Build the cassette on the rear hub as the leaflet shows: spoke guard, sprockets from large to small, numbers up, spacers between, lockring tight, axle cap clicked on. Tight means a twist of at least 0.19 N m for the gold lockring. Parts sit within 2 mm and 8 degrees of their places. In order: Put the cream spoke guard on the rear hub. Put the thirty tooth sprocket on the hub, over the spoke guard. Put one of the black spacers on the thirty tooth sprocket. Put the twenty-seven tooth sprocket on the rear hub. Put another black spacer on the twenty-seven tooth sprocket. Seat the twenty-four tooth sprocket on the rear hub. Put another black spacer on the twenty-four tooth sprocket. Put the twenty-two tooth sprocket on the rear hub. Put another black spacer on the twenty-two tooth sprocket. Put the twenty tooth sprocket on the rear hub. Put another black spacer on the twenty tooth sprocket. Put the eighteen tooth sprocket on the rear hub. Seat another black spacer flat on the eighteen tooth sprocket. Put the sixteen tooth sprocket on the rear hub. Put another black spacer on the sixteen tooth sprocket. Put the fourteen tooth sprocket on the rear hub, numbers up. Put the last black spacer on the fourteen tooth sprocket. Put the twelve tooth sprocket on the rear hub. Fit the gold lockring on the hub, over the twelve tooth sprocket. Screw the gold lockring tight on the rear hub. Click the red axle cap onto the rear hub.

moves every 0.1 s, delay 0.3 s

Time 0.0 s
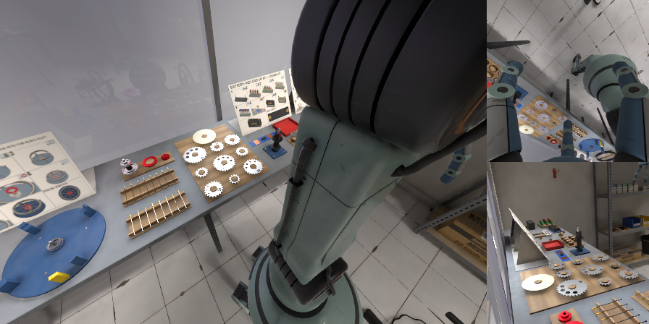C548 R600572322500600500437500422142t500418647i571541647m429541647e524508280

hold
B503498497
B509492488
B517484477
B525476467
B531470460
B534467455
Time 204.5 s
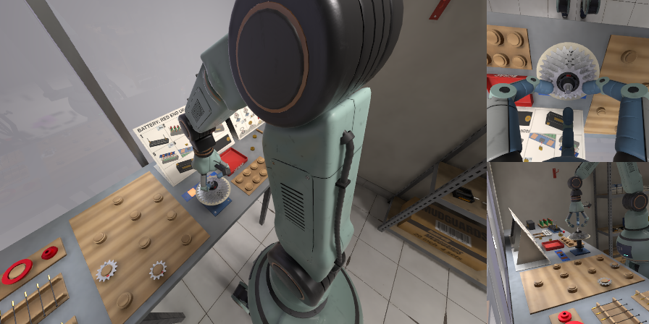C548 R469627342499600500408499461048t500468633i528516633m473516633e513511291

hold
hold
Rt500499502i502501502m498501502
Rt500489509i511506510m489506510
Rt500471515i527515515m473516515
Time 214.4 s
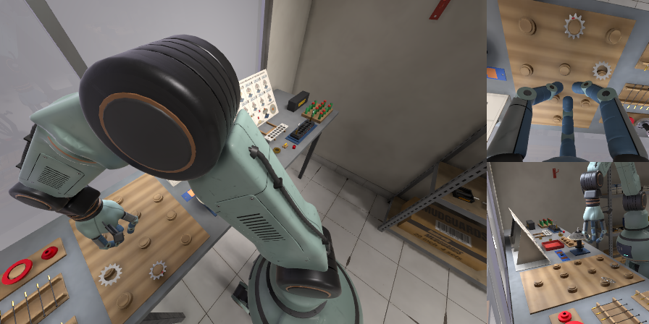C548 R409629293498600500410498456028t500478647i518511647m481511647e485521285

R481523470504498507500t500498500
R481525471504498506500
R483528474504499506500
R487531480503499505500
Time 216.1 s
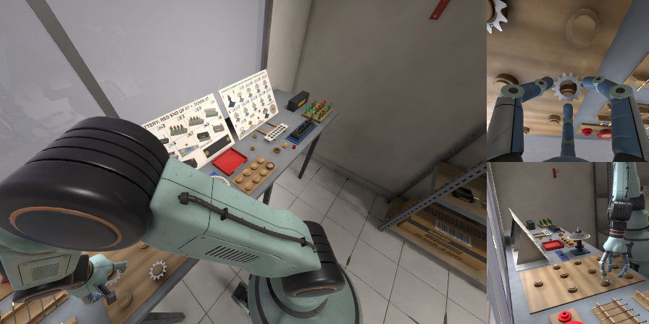C548 R394658271482598510413489452053t500466647i530517647m470518646e466535274

R499504500
R499503501
R499502501
R499502501
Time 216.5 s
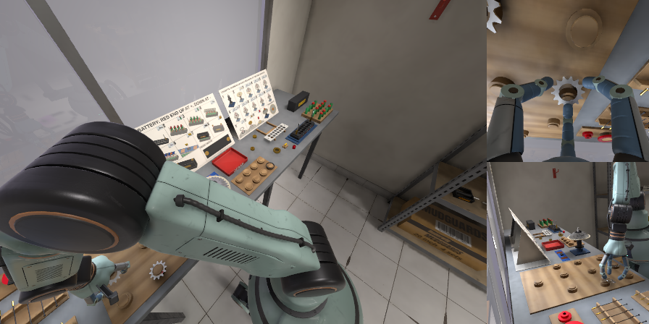C548 R394661271482598511413489451053t500466647i530517647m470518646e464536274

Rm500500501
hold
hold
R499500500
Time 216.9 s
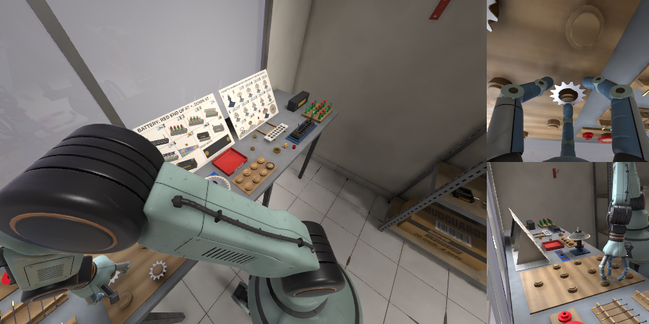C548 R394662271482598510413489451053t500466647i530517647m470517646e464537274

R498500501
R497500502
R497500502m499500500
R496500503
R495500503
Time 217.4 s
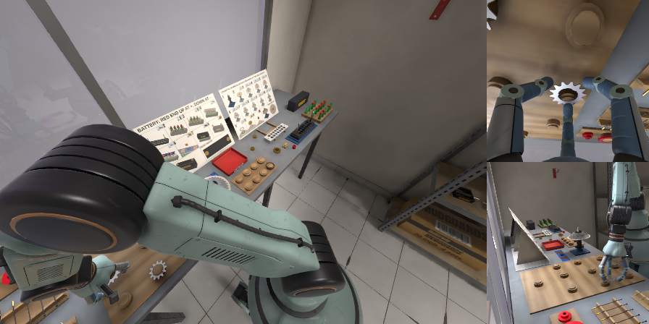C548 R393661271482598511413489451053t500466647i530517647m471517647e464537274

R495500503
R496500503
R496500503
R495500503
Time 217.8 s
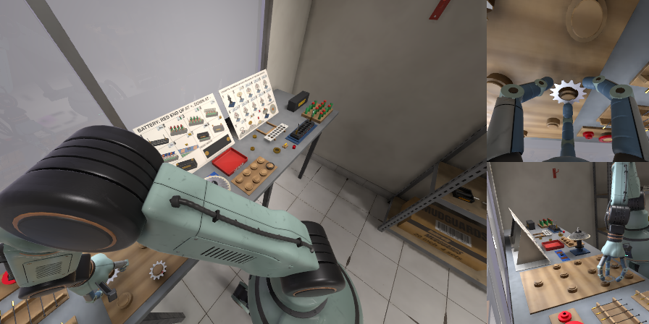C548 R392661272482598510413489451053t500466647i530517647m470517647e463538274

R496500503
R497501502
R497501502
R497501502
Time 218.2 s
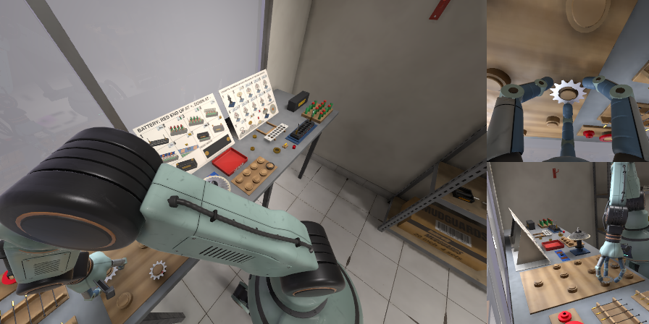C548 R390661274482598510413489451053t500466647i530517647m470517647e462538275

R497501501
hold
hold
hold
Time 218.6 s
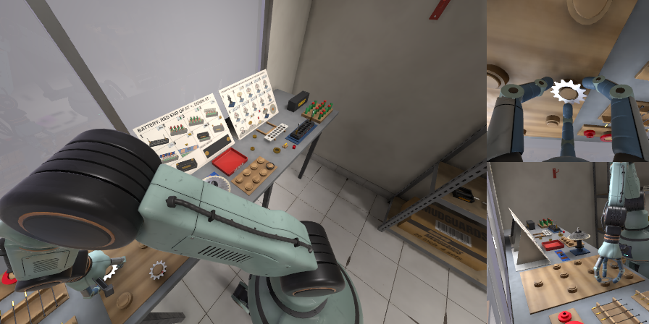C548 R388662275482598510413489451053t500466647i530517647m470517647e461539275

R501493500t500511500i490494500m510494500
R501486500499499500500t500503499i496498499m504498499
R502485500496494501500t500504500i497498500m504498500
R502488501494488501500t500505500i496497500m505497500
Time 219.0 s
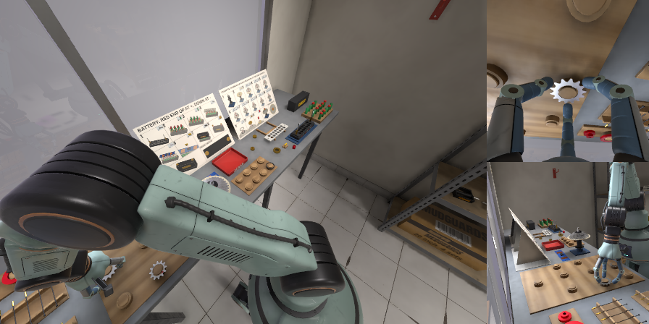C548 R388662275482598511413489451053t500466647i530517647m470517647e461540275

R500490503492485502500t500504500i497498500m504498500
R500492504491484503500t500505500i496498500m505497500
R500494505491485503500t500502499i497499499m503498499
R499495506491484502500t500503499i497498499m503498499
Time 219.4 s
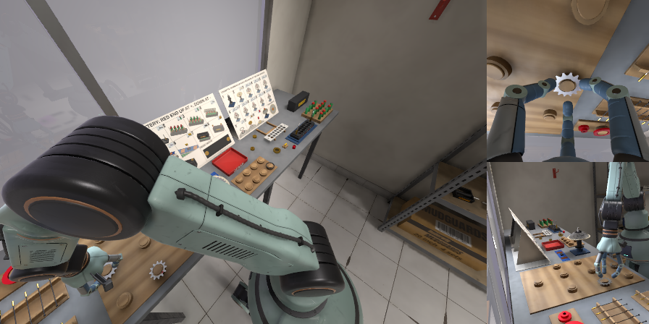C548 R388656275480598504418486444041t500472647i525514646m475514647e465536277

R498496507491483502500i498499499
R499498508490483503500t500502500i498499500m503499499
R499498508490484503500
R498499508491484503500t500500501m501500500
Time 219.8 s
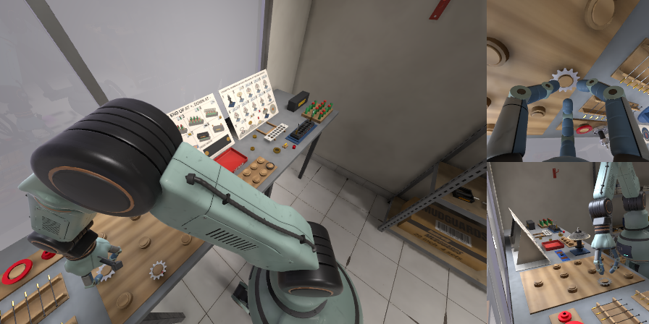C548 R388653276478597486434475429030t500477646i520512646m480511646e467534283

R498500508491484502500t500499501i501500501m498501501
R498500508491484502500
R498501508491484503500t500499500
R499503508491484503500
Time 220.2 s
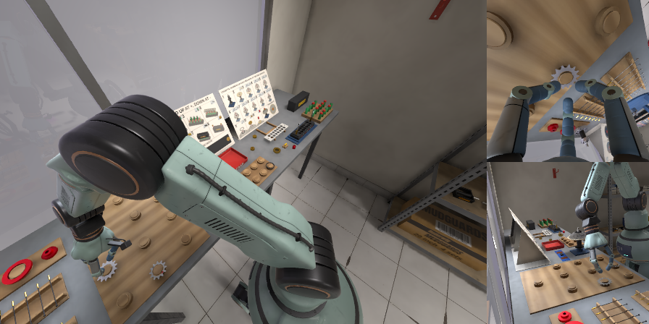C548 R388652279479592468454462420026t500479646i519511646m483510645e466537290

R499507507491484503500
R499509504491485502500
R499512502494489501500
R499512501497494501500
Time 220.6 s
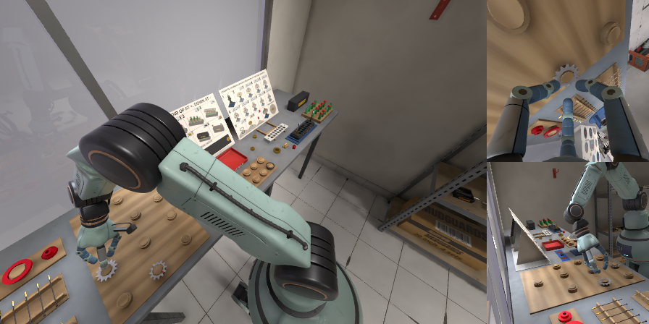C548 R387652282486586452475450417029t500477647i520511647m481511646e462544296

R500508500
hold
hold
hold
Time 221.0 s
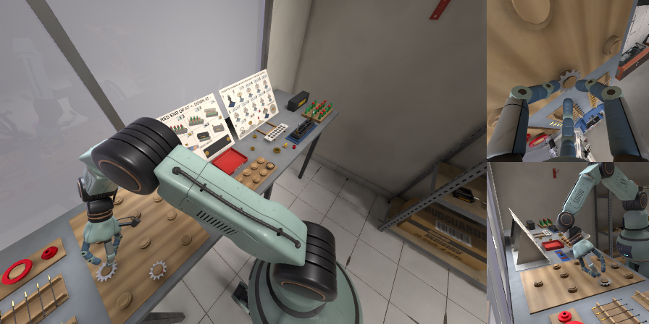C548 R387657283493581442490442419030t500477647i520511647m481511646e457552300

R500501500
R500503501
R499505501
R499506500
R500506499
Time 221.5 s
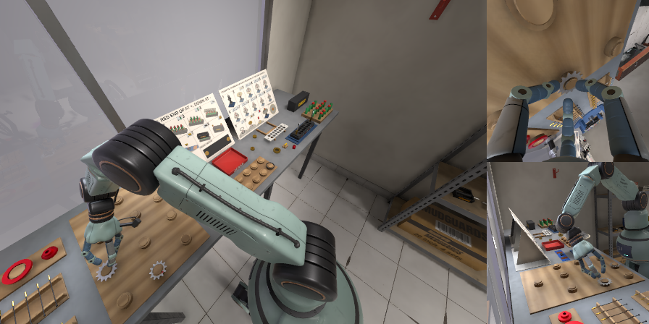C548 R387658283493581442490442419030t500477647i520511647m481511646e457553300

R500505499
R500504499
R500504499
R500503498
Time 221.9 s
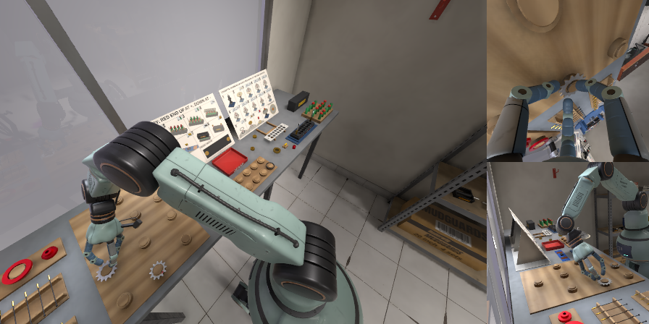C548 R387660283493581442490442419030t500477647i520511647m481511646e456554300

R500501497
R500500496
R499500496
R499500496
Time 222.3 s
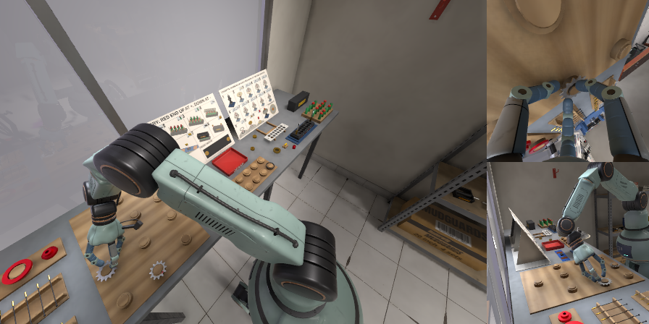C548 R387662282493581442490442419030t500477647i520511647m481511646e456555300

R500500496
R500500497
R500500498
hold
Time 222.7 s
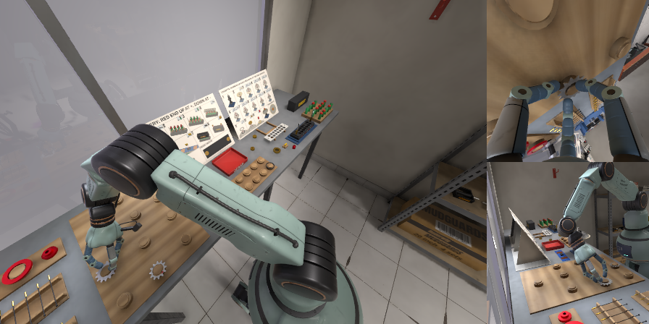C548 R386662281493581442490442419030t500477647i520511647m481511646e455555299

hold
hold
R500501504495500501500t500505500i495498500m504498500
R501502507491500501500
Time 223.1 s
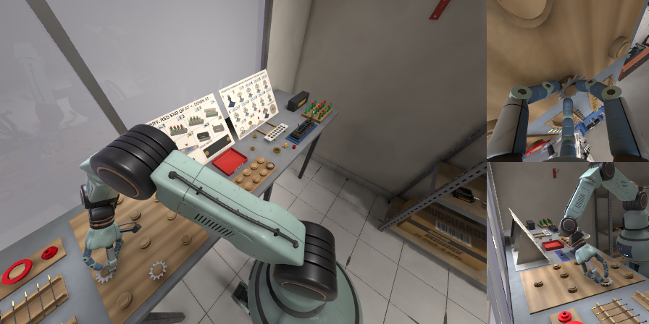C548 R386662280493581442490442419030t500477647i520511647m481511646e455555299

R501502506493500501500t500505500i495498500m504498500
R501500501496500501500t500502499i497498499m502498499
R501499499t500504499i495497498m504497498
Rt500502499i498498499m502499499
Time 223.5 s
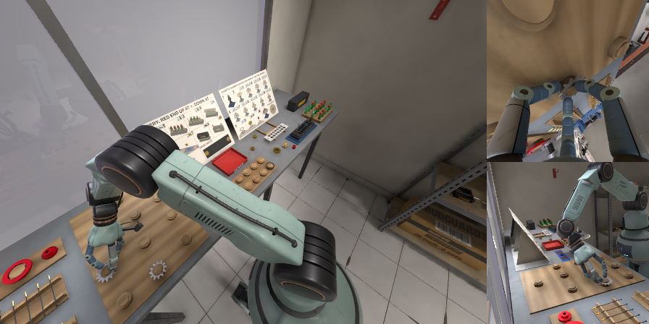C548 R387662281492577437491436423024t500480647i517510647m483510647e455557302

Rt500503499i497498498m503498499
hold
Rt500503499i497498499m503498499
R500500500499500500500
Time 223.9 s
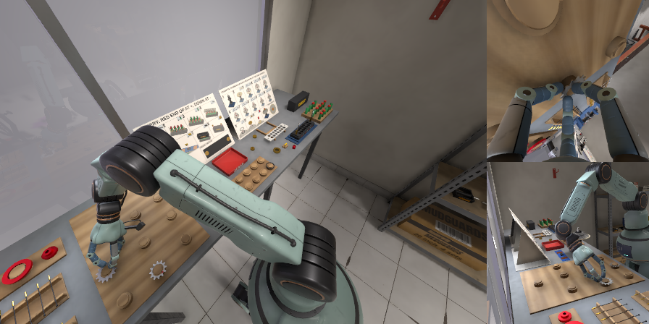C548 R387662281492575434491434426016t500483646i513508646m486508645e455558303

R500499500498500500500
R500499501497500500500t500503499i498498499m502499499
R500499501497500500500
R500500501496500500500
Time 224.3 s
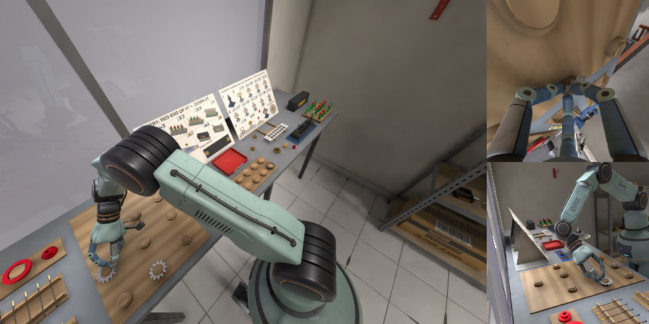C548 R387662281492574434491433426012t500484646i511507645m488507645e455558303

R500500501495500501500
R500500502495500501500m501499500
R500499502495500501500i499499500
R500499502494500501500
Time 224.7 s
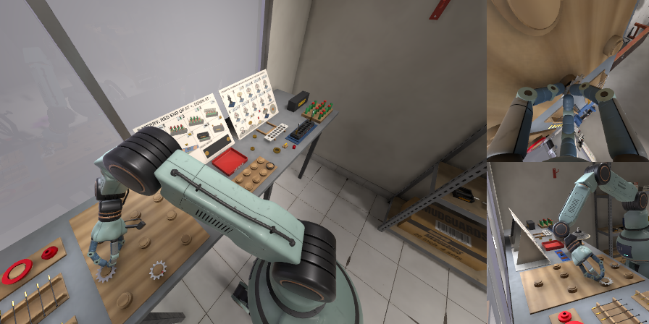C548 R387661282492571430491430429010t500485645i510506644m490507644e454560304

R501499502494500501500t500502500i499499500
R501499501494500500500m501499500
R500499501494500500500i499499500
R499499501494500501500t500502500i499499500m501499500
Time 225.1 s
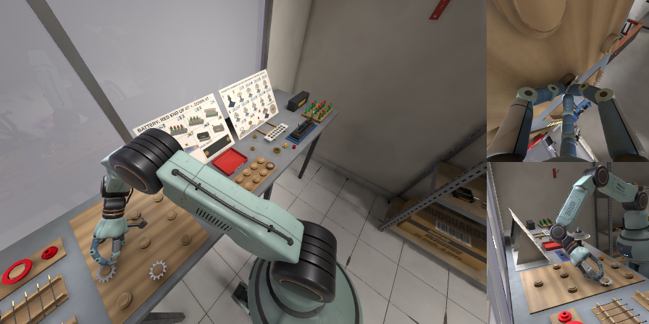C548 R387661282491565425493424435008t500486645i509506644m491506644e454562307

R500499501494500501500i498499500m501499500
R500500500500500500500m501499500
Rt500501500m502499500
Rt500502499i498499499
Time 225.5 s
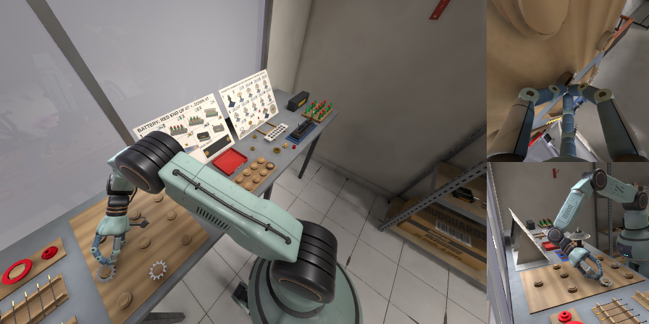C548 R387660283490558419493419442005t500488645i508505644m491505644e454566309

hold
Rm502499499
Rt500494502i507504502m494503502
R500496503t500486502i513508502m488507502
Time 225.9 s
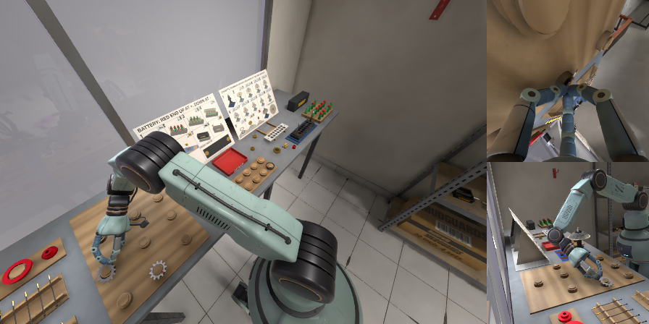C548 R387660283490558419493419442002t500490645i507504644m492505645e453566309

R501491506t500487502m488507502
R501489506504504497500
R501489502508510494500
R501490498511513492500
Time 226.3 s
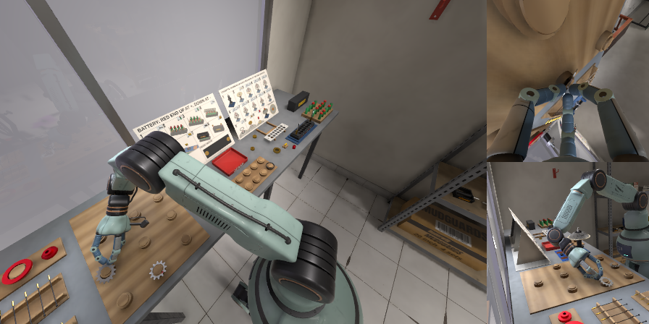C548 R387659283490558419493419442012t500485646i512507645m488507646e454565309

R500492497511513492500
R500493497511513492500
R500494496512513492500
R500493496512513492500
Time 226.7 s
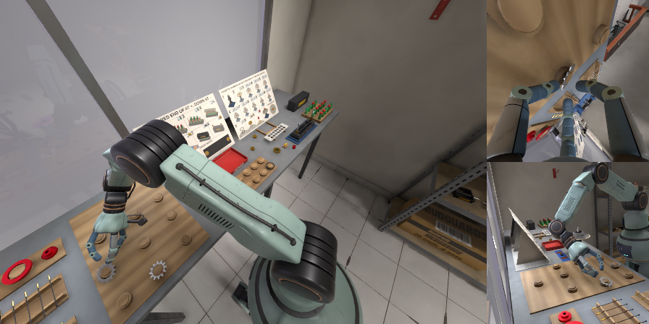C548 R387655284485569429477427435030t500477647i520512646m480512647e458553305

R499493495511514491500
R499494496511514491500
R499495496511513492500
R499495496511513492500
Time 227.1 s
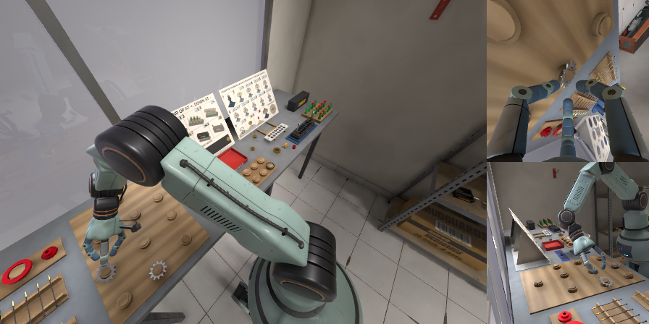C548 R387653283481580443458441431030t500477647i520512646m480512647e462546300

R499494496511513492500
R500494496511513492500
R499494496512513491500
R499495495512514491500
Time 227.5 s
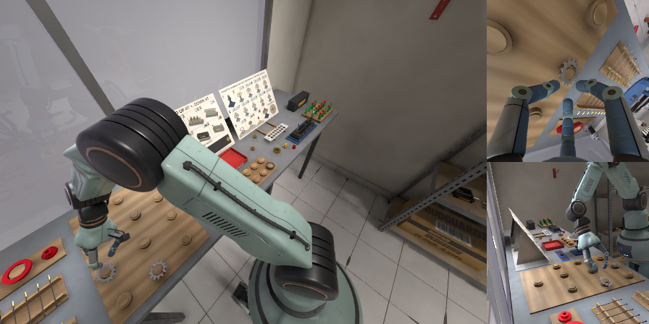C548 R387651282482590460438458434030t500477647i520512646m480512647e464540293

R498496494511514492500
R499499495511514492500
R499503496511513492500
R499507497510511493500
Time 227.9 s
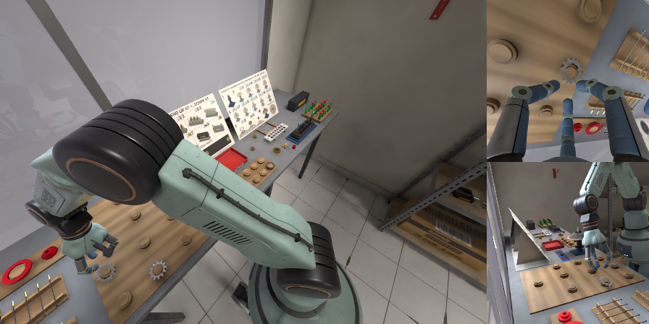C548 R387648281488597479421478442030t500477647i520512646m480512647e465537287

R499509497508509494500
R500507498504506497500
R500503500
hold
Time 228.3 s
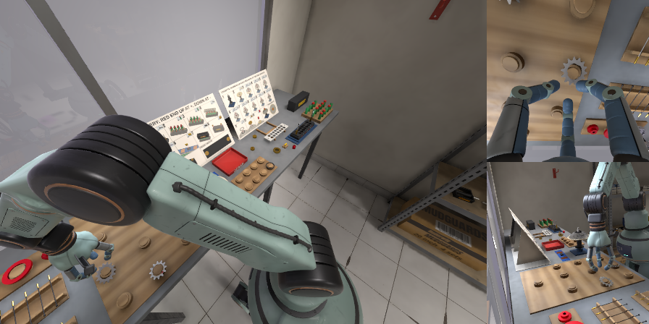C548 R386649280497600496410496456030t500477647i520512646m480512647e462540281

hold
hold
Rt500495502i504502502m496502502
Rt500479505i518510505m482510505
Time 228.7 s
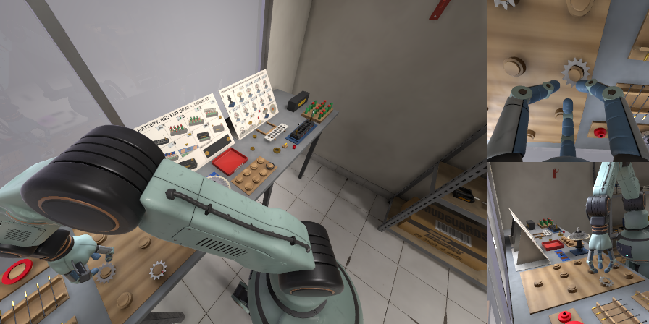C548 R386651279499600500408499461030t500477647i520512646m480512647e460541280

Rt500461504i536521504m464521504
Rt500450499i541523500m456525499
Rt500461495i536520495m464521495
hold
Rt500492497
